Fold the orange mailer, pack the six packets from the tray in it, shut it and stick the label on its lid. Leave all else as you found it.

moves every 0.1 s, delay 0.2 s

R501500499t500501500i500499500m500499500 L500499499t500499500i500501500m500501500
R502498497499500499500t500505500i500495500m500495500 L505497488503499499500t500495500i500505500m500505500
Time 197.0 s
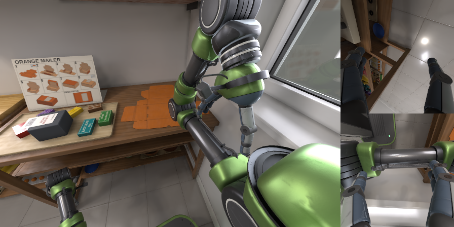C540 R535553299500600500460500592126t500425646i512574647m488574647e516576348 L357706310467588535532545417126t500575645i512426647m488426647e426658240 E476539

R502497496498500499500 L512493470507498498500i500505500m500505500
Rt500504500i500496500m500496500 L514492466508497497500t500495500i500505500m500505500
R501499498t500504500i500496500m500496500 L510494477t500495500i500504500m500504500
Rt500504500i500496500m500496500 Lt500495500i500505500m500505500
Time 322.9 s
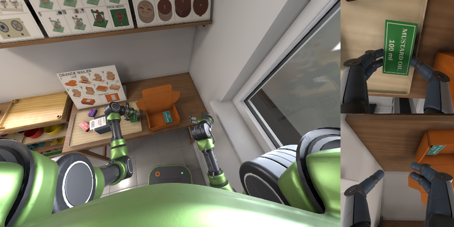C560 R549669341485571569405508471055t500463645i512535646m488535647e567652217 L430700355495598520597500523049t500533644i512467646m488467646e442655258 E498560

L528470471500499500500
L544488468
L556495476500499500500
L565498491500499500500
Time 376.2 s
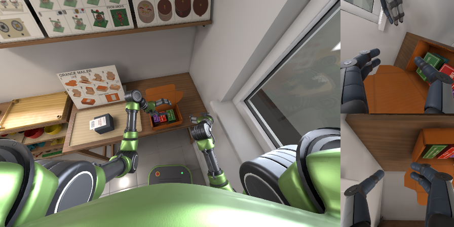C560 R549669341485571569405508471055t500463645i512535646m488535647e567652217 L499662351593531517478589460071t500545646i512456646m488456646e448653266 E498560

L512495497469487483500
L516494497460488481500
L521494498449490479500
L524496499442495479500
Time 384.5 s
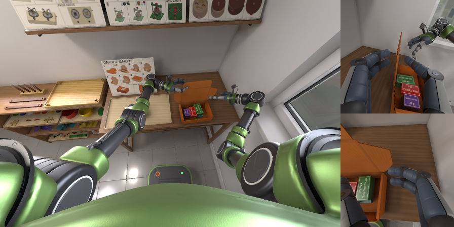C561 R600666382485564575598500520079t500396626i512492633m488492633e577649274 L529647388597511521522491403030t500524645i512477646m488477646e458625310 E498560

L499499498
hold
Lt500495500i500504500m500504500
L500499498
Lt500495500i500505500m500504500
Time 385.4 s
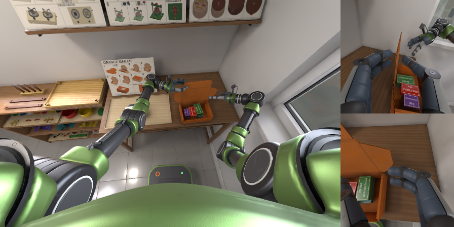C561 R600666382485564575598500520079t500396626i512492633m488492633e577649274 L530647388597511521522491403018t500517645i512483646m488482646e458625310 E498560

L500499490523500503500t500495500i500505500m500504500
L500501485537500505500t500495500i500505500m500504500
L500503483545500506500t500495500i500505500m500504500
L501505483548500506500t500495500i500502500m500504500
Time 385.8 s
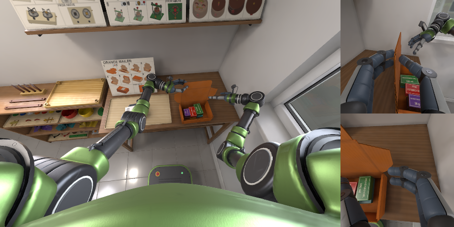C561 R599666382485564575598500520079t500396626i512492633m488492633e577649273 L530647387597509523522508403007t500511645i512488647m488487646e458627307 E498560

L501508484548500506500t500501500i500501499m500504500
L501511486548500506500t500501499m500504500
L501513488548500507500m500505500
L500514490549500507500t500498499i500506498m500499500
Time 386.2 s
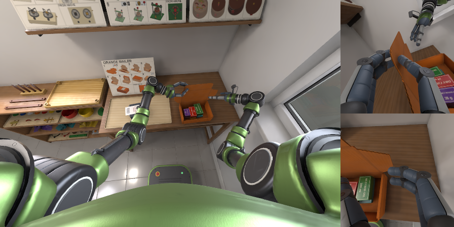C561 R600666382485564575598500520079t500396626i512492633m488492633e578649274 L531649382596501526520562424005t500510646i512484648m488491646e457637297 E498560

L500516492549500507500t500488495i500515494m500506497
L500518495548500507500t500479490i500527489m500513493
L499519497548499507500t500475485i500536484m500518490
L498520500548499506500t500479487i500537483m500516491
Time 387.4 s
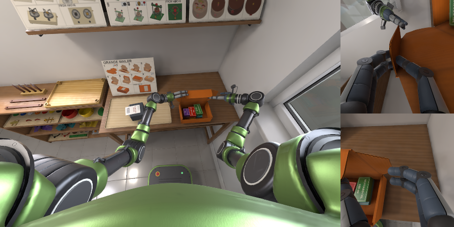C560 R600666383485564575598500520079t500396626i512492633m488492633e577649275 L531659380598486517505589546000t500504643i512487647m488493646e456648279 E498560

Rt500504504 L495498497475503498500t500500499i500500501m500501500
Rt500504504 L494492497461504496500t500501500i500498500m500499500
Rt500498498 L494487498453503495500t500503500i500497500m500498500
Rt500495495 L495484500451502495500t500504501i500498499m500498499
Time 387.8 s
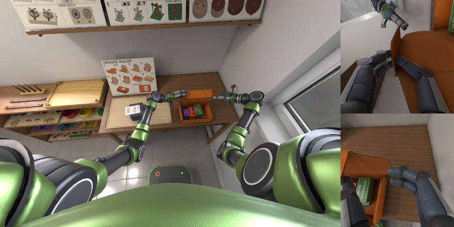C560 R600666383485564575598500520074t500401631i512492633m488492633e577649275 L531659379598488518506595529000t500505643i512485648m488490647e456648279 E498560

L497484501451501495500t500511501i500495498m500493499
L493484501455501495500t500518502i500487498m500485500
L485486501462501496500t500517502i500487499
Rt500499499 L472490501472501497500i500493500
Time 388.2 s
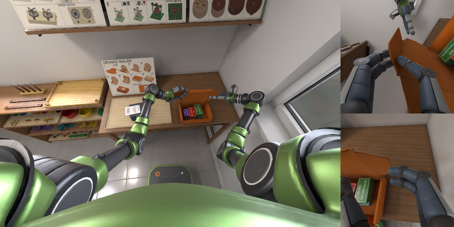C561 R600666382485564575598500520077t500397627i512492633m488492633e578649274 L530654379597494522513595470012t500512644i512480647m488486646e456644286 E498560

L460494498482501498500i500501500
L461496496498503502500t500502500
L475497494518507507500
L493498494536512513500t500501500
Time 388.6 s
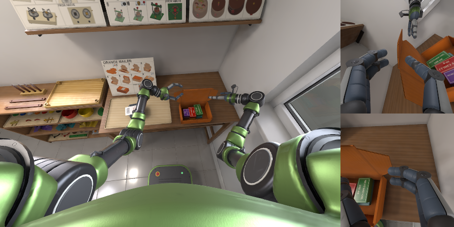C561 R600666382485564575598500520078t500396626i512492633m488492633e577649274 L519651379597499523515579441035t500526646i512472646m488475646e453642291 E498560

L507500493547516517500
L511503493552520521500
L510505494554522524500
L504506496553524527500
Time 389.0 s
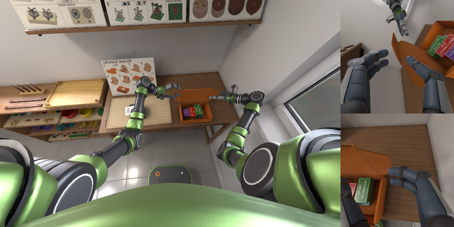C561 R600666382485564575598500520078t500396626i512492633m488492633e578649274 L517651377599508509494598480036t500527645i512474646m488474646e452642291 E498560

L498506499551526529500
L491505503548527532500
L485503506546527535500
L479499510545526537500
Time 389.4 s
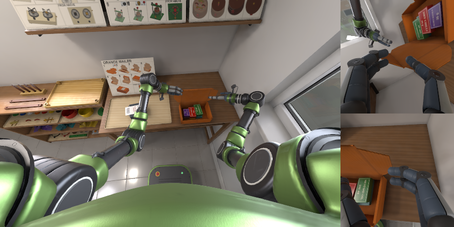C561 R600666382485564575598500520078t500396626i512492633m488492633e578649274 L518654376591540493468581549036t500527645i512474646m488474646e456642290 E498560

L473494514543525540500
L475492513534519534500
L484494507519511521500
L493498502
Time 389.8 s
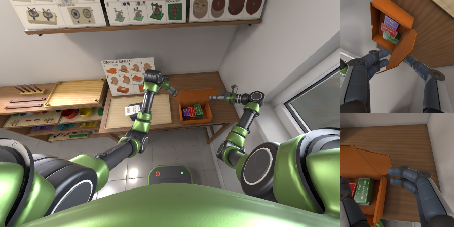C561 R600666382485564575598500520078t500396626i512492633m488492633e577649274 L510655381561579502466524591036t500527645i512474646m488474646e460642288 E498560

hold
hold
hold
R500506514500497500500 L501505503502511499500
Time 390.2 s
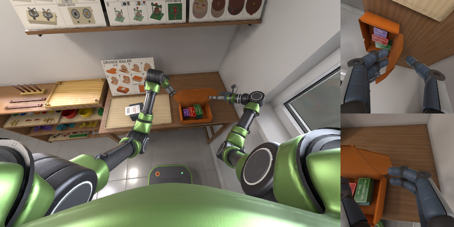C561 R600666382485564575598500520078t500396626i512492633m488492633e577649274 L507654382551586507470510595036t500527645i512474646m488474646e461643288 E498560

R499513529501493500500 L504512507504522498500
R494517536502491500500 L507520509504523498500
R488516532503492501500 L511523507502517498500
R479510520506495502500 L513525502501509499500
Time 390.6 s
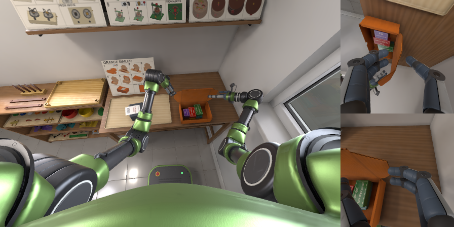C560 R599669389481564575597500525078t500396626i512492633m488492633e580647279 L508657384552585501486508599036t500527645i512474646m488474646e460642289 E498560

R474503508507498502500 L514524498
R479499500 L510516496
R488498498503500500500
hold
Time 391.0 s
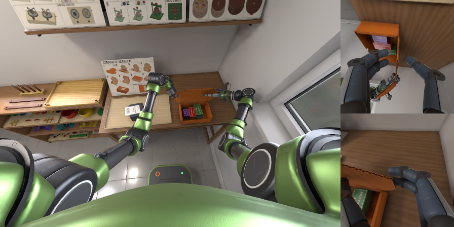C561 R592673395475559577595500531078t500396626i512492633m488492633e580645283 L513666385553585495498507600036t500527645i512474646m488474646e460641289 E498560

hold
hold
hold
R499498498 L499499499
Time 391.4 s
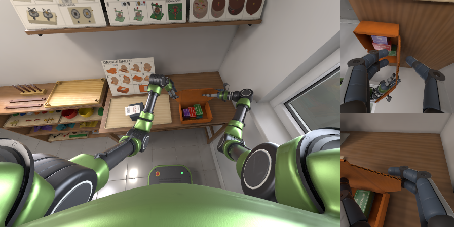C561 R591673396475557578595500531078t500396626i512492633m488492633e579646282 L514667385553585496497507600036t500527645i512474646m488474646e461642289 E498560

R499497497
hold
hold
hold
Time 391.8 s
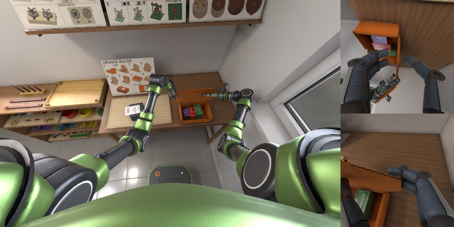C561 R591672396475557578595500531078t500396626i512492633m488492633e579646282 L514667385553585496497507600036t500527645i512474646m488474646e461642289 E498560

Lt500496500i500503500m500504500
Lt500495500i500504500
Lt500495500i500504500m500504500
Lt500495500i500504500m500504500
Lt500495500i500504500m500504500
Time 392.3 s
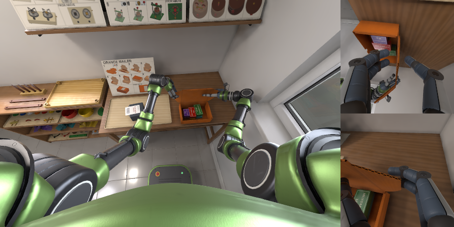C561 R591673396475557578595500531078t500396626i512492633m488492633e579646282 L514667385553585496497507600029t500523645i512476646m488477646e461641289 E498560

Lt500495500i500504500m500504500
Lt500495500i500504500m500504500
Lt500495500i500504500m500504500
Lt500495500i500504500m500504500
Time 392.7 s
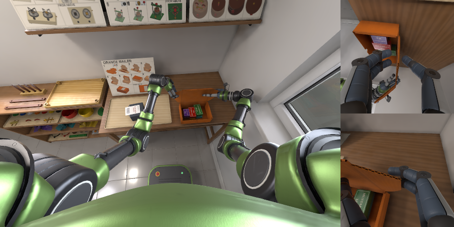C561 R591673396475557578595500531078t500396626i512492633m488492633e579646282 L514667385553585496497507600019t500517645i512481646m488482646e461641289 E498560

Lt500495500i500504500m500504500
Lt500495500i500504500m500504500
Lt500495500i500504500m500504500
Lt500495500i500504500m500504500
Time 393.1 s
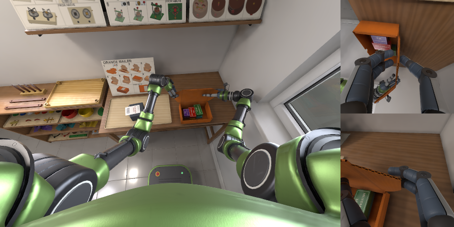C561 R591673396475557578595500531078t500396626i512492633m488492633e579646282 L514667385553585496497507600009t500512646i512485646m488486646e461641289 E498560

Lt500500499i500504500m500504500
R499499497501502500500 Lt500501499i500504500m500504500
R501499492505509501500 Lt500501500i500499500m500505500
R503498487509516502500 L499499498501497500500i500499500m500505500
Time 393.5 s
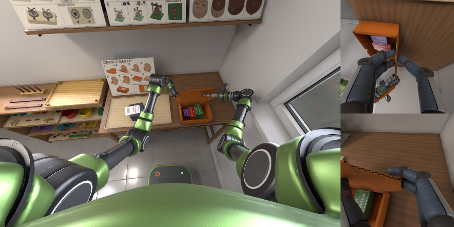C561 R591672396475557578595500531078t500396626i512492633m488492633e579646282 L514667385553585496497507600002t500509645i512489646m488490646e461641289 E498560

R503498486509517502500 L500499494501488500500t500495498i500504499m500503499
R501497488506513501500 L501499491500478501500t500485492i500512495m500510494
R500498490504510501500t500505505 L502499489500472502500t500476485i500519491m500517490
R499498491503509501500t500509508 L503499489500470502500t500476485i500518491m500519489
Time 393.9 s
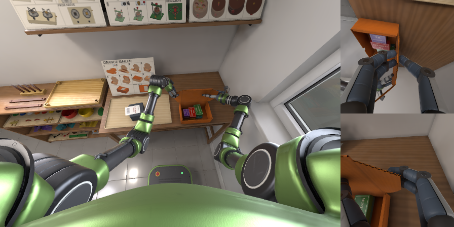C561 R592672392488550586599500514079t500396626i512492633m488492633e574650273 L514667384553585501489506599000t500509645i512491646m488493647e461642288 E498560

R499499492503509500500t500510509 L504498489500469502500
R499498492503509500500t500512510m500498498 L503497489500469502500
R499499492503510500500t500512510m500497497 L503498489500468502500m500519490
R499499492503510500500m500496496 L503498489500469502500i500516492
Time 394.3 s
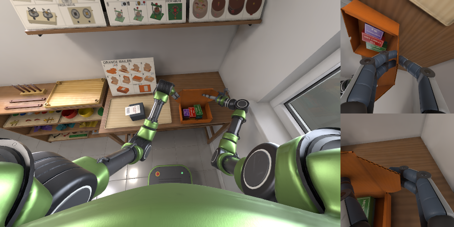C561 R592672389496547588600500504077t500398629i512492633m488493634e570653266 L515667381547586519453506588000t500507644i512493645m488493646e464646280 E498560

R498499490504511500500 L505498489501470502500
R496499488505512500500 L507499489502471502500
R494499486506513499500 L508499489503472502500
R493500486506513499500 L508499488503472502500
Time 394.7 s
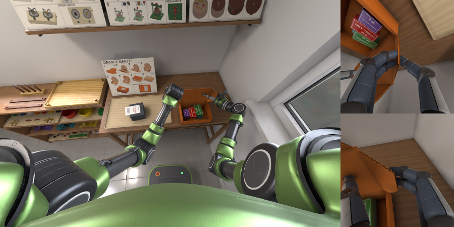C561 R592672386506543590600500493071t500404634i512492633m488492633e566655260 L517667378535587536423504564000t500507644i512494645m488492646e468647277 E498560

R492501486505512499500 L509500488504473501500
R491501486503511499500 L510501488505474500500t500478487i500515493m500521489
R489502486503510499500t500485486m500499500 L511502488506475500500
R489502486503509499500 L511503488507475500500
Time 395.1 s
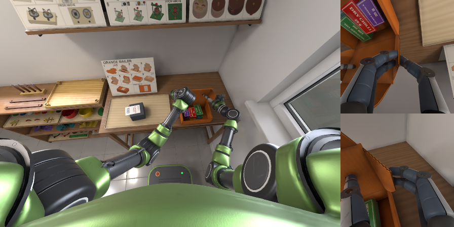C560 R590672382519537591598500479068t500407636i512492633m488492633e560656250 L520667375518585549406501534000t500507644i512494645m488492646e474645276 E498560

R488503487503507499500t500484484 L512504489508476499500
R488504488503505499500t500492492m500497498 L512504490509477499500
R487504489502503499500t500499500m500496496 L512505490509478498500
R488505488502501499500t500500501m500494494 L512506490510479498500
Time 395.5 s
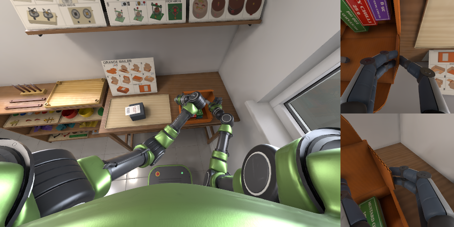C560 R587673378529533590595500469080t500395625i512492633m488493635e556656242 L524668371502580560400499504000t500507644i512494645m488492646e481643276 E498560

R491507487503492498500t500504504m500493493 L509510486515482497500
R496510485505482498500 L506515481521486498500
R500512484507473499500 L503520478525490499500
R502513484508470500500m500497498 L501523478527494499500
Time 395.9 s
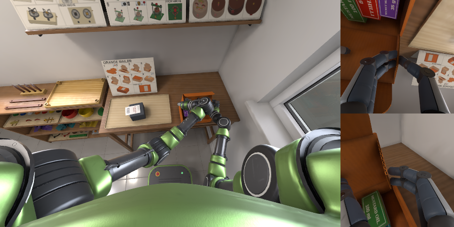C560 R583675373526530592596500472079t500395625i512492633m488490631e554656237 L527670367488570571402504479000t500507644i512494645m488493646e486640276 E498560

R503514486509472500500m500499501 L500525481528497500500
R502516487508477500500m500502504 L499527482528499501500
R501516488507483501500m500505506 L499529485526501503500
R502516487505488501500m500506506 L498527488524503503500
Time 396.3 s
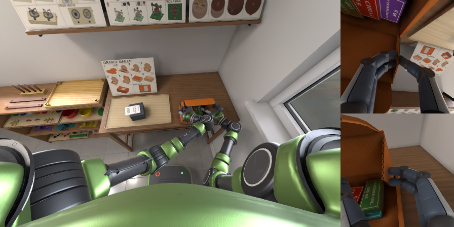C560 R583680369493520598600500507078t500396626i512492633m488489631e556656243 L528676361482542589404512474000t500507644i512494645m488492646e484645268 E498560

R505513479501494500500m500506504 L498519492516503503500
R508510466495499499500m500501499
R508499452486504497500i500497498m500498496
R506486446478506495500m500496496
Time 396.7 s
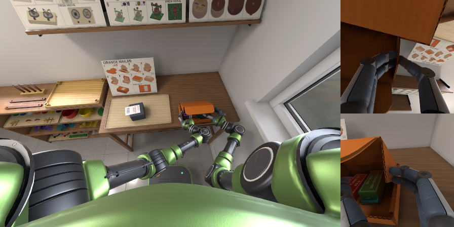C560 R584686362480516597598500520081t500396626i512493634m488496637e559656248 L528684357483516597403514480000t500507644i512494645m488492646e484646263 E498560

R499465456472507494500i500499500
R491449472470508493500i500501500
R482444488471509493500i500501501
R474450498473510495500
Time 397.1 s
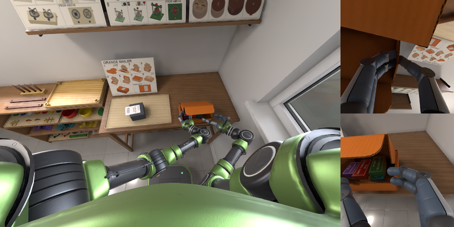C560 R586680346488542590599499514079t500396626i512491632m488492633e550656238 L528684357483516597403514481000t500507644i512494645m488492646e484646264 E498560

R461469509476511499500
R453487516480513503500
R459503516486511504500
R472510512491507503500 Lm500522488
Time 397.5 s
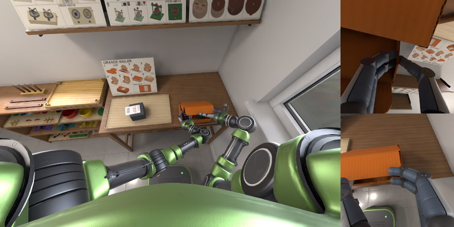C560 R576666346501570571600497502079t500396626i512492633m488492633e552656236 L528684357483516597403514481000t500507644i512494645m488492646e484646264 E498560

R486510506
R494505502
hold
hold
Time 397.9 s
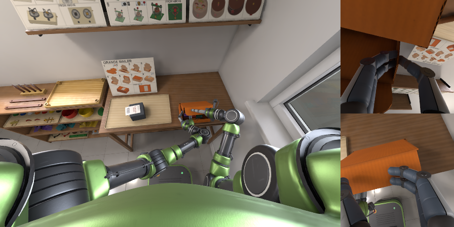C560 R567668350505578563600500493079t500396626i512492633m488492633e555656238 L528684357483516597403514481000t500507644i512494645m488492646e484646264 E498560

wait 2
R499500500
R499500501m500500501
Rm500501501 L499500500
R499500500
Rm500502502
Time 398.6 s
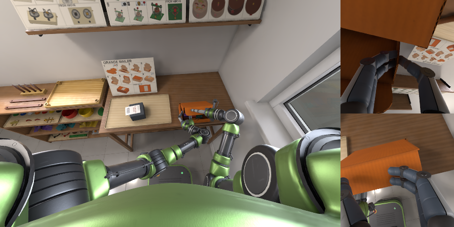C560 R567669350504578563600500493079t500396626i512492633m488491633e555656238 L528684357483516597403514481000t500507644i512494645m488492646e484646264 E498560

hold
Rm500503502
hold
Lt500483491i500511495m500517491
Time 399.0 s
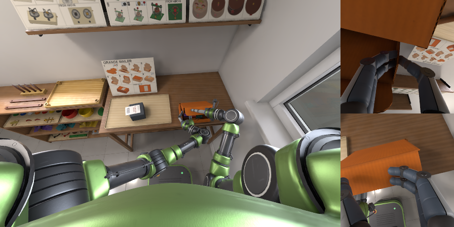C560 R567669350504578563600500493079t500396626i512492633m488491633e555656238 L528684357483516597403514481000t500507644i512494645m488492646e484646264 E498560

Rm500502501 Lt500494498i500504499m500506498
Rm500501500 L498499499499500500500t500501500i500499500m500499500
Rm500500499 L498499499499500501500t500502500i500498500m500498500
Rm500499499 L498499498t500503500i500497500m500497500
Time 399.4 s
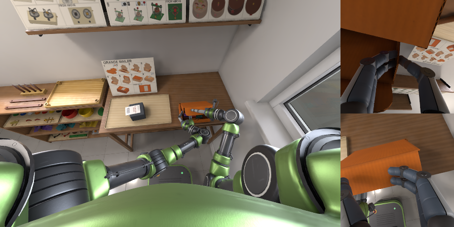C560 R567669350504578563600500493079t500396626i512492633m488493634e555656238 L528684357483516597403514481000t500508644i512493645m488492646e484646264 E498560

Rm500498499 L499499498500501501500t500503499i500495500m500496500
Rm500497499 L499499498500501501500t500513500i500487501m500487500
Rm500497499 L499498498499501502500t500524500i500479501m500480500
Rm500498500 L499498496t500531500i500474501m500474500
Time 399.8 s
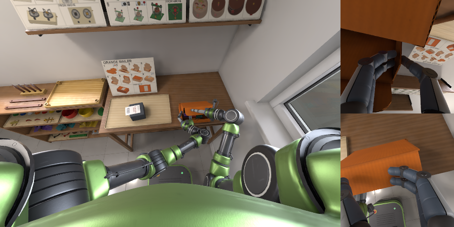C560 R567669350504578563600500493079t500396626i512492633m488492632e555656238 L528684356483517597403512481007t500513644i512489645m488488646e484646263 E498560

Rm500500501 L500497489t500523500i500476500m500477500
Rm500502502 L501496481t500512500i500484500m500485500
Rm500504503 L502494472
Rm500506504 L499493468t500500501
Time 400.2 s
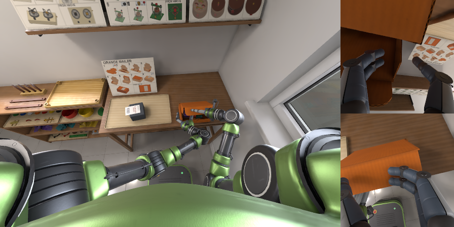C560 R567669350504578563600500493078t500396626i512492633m488489632e555656238 L528684354484518597402511482064t500543645i512463647m488462646e483647262 E498560

Rm500508504 L479493473
Rm500508503 L457494482
Rm500505502 L442490489
Rm500501500 L441483493
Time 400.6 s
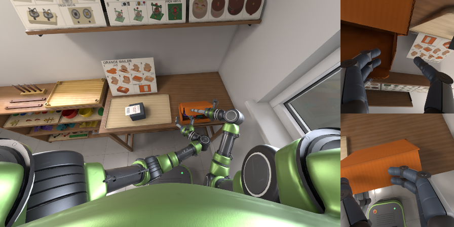C560 R567669350504578563600500493080t500396626i512492633m488494634e554656238 L524682344484518597402511482069t500544646i512457647m488457646e477650257 E498560

Rm500496498 L451470496499500500500
Rm500491496 L465461502495500500500
Rm500489495 L485463514482501499500
Rm500489495 L500472526468503498500
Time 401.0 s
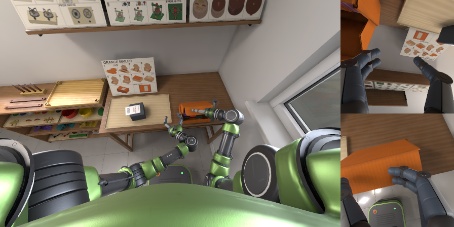C560 R567669350504578563600500493080t500396626i512492633m488495634e555656238 L506674342484520597402511482069t500544646i512457647m488457646e459655248 E498560

L506479533459507496500
Rm500499500 L505483533457510493500
Rm500508504 L501485530459515490500
Rm500511505 L500487527463520487500
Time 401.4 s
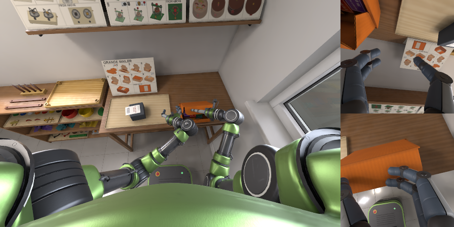C560 R567669350504578563600500493074t500396626i512492633m488483629e555656238 L504665352490556582402507484069t500544646i512457647m488457646e462655253 E498560

Rm500511505 L504489527467524483500
Rm500512505 L512492529470525479500
Rm500512506 L523495534470525476500
Rm500509505 L531499538470525474500
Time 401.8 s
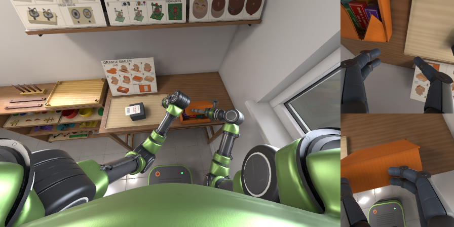C560 R567669350504578563600500493079t500396626i512492633m488492632e555656238 L507662361519586547402521502069t500544646i512457647m488457646e468650269 E498560

Rm500503503 L537505542476526472500
Rm500494500 L539513543484526470500
Rm500490498 L533522540492523471500
Rm500490497 L526530534497519474500
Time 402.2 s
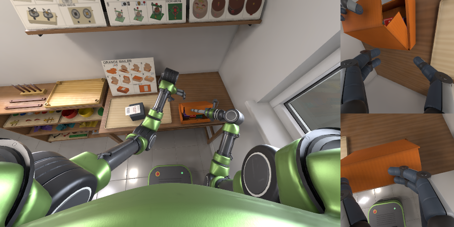C561 R567669350504578563600500493083t500396626i512492633m488499636e555656237 L519663374556583505418554520069t500544646i512457647m488457646e470638291 E498560

Rm500488494 L525537522500511483500
Rm500490492 L528541510
Rm500494493 L531542501
Rm500503498 L530540496
